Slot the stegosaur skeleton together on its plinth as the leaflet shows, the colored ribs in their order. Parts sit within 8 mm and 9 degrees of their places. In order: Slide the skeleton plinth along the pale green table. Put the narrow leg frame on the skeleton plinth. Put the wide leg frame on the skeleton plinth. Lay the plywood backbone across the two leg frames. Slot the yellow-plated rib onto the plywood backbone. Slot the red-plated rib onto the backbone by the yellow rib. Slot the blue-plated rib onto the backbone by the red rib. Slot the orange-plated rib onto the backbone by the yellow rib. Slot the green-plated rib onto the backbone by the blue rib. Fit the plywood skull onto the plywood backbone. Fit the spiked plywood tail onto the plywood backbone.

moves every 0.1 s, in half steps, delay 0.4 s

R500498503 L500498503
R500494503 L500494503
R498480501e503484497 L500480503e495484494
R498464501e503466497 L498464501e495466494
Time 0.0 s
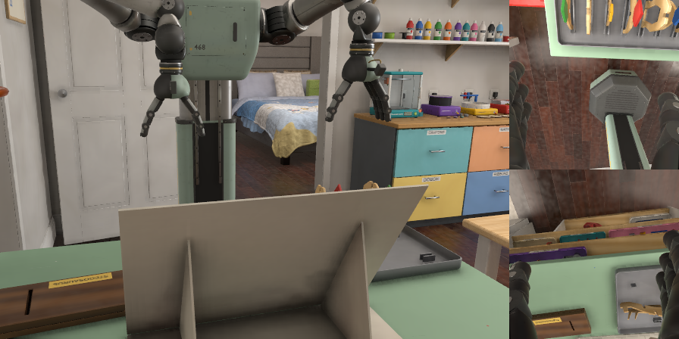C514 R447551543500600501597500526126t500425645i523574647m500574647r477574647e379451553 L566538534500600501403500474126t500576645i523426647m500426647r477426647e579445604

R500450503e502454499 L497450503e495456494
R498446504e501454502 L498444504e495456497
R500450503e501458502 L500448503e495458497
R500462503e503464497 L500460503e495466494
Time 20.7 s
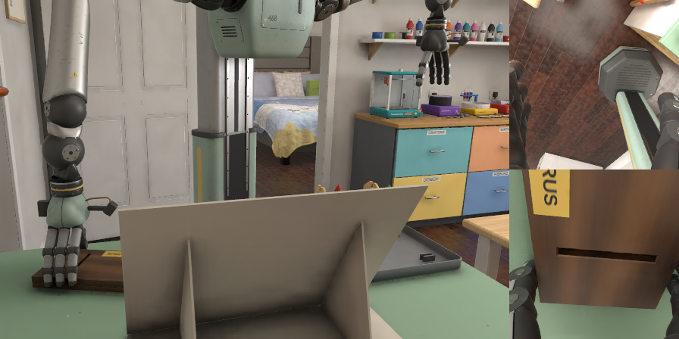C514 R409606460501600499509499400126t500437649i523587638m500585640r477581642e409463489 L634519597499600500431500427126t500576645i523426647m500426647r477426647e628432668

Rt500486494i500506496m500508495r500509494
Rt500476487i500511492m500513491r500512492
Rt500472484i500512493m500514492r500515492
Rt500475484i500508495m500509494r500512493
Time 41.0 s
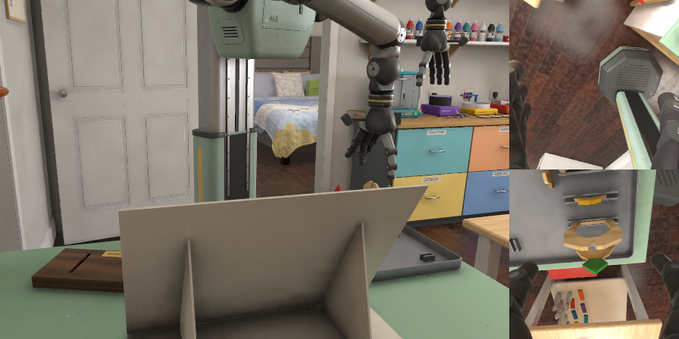C514 R575567517500600501472499596115t500433645i523599632m500566647r477600631e519465481 L634519598499600500431500427126t500576645i523426647m500426647r477426647e628432669

hold
R497512500t500502500i500503497r500503498
R496526501t500505500m500496499
R494538502
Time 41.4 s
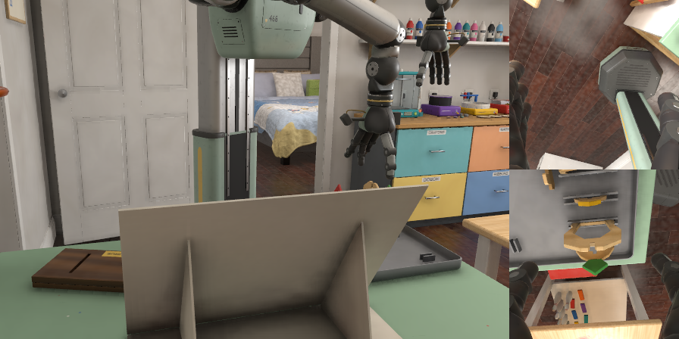C514 R575567517500600501472499596115t500433645i523599632m500566647r477600631e518465481 L634519598499600500431500427126t500576645i523426647m500426647r477426647e628432669

R496542501t500504500
R496542501m500495500
R498536501t500502500m500494500
R497530500t500502500m500494500
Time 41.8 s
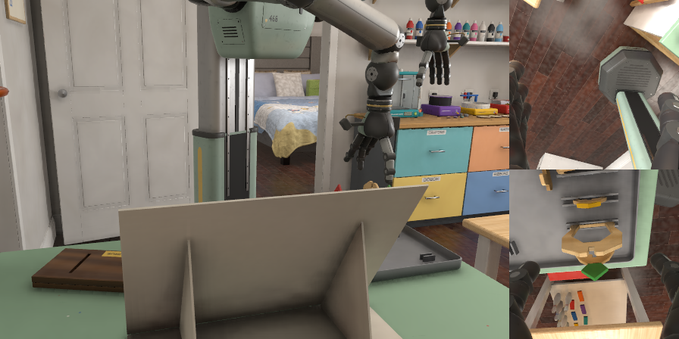C514 R574571517500600501472499596110t500435645i523599633m500563647r477602630e519467481 L634519598499600500431500427126t500576645i523426647m500426647r477426647e628432669

R497524500t500503500m500494500
R496514501t500503500m500494500
Rt500503500m500494501
Rt500503499m500494500
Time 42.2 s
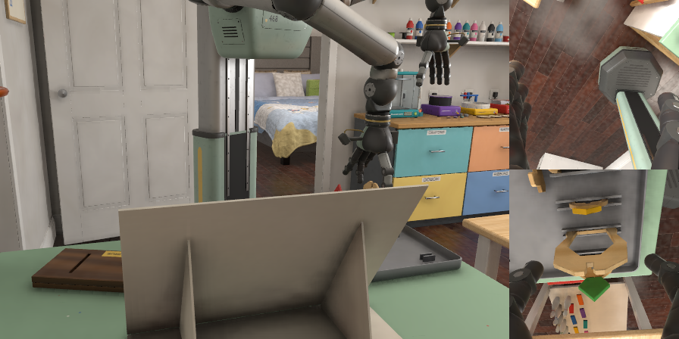C514 R574580518499600501472499596102t500438645i523599633m500558646r477603629e519472482 L634519598499600500431500427126t500576645i523426647m500426647r477426647e628432669

Rt500504500m500495500
Rt500504500m500495500
Rt500504500m500495500
Rt500505500m500495500
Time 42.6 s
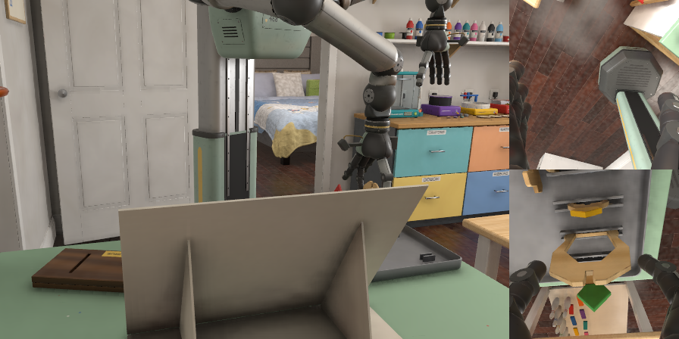C514 R574583518500600501472499596092t500442645i523599633m500551647r477603629e520474483 L634519598499600500431500427126t500576645i523426647m500426647r477426647e628432669

Rt500505500m500495500
Rt500505500m500495500
Rt500503500m500495500
Rt500509500i500501499m500485498r500496504
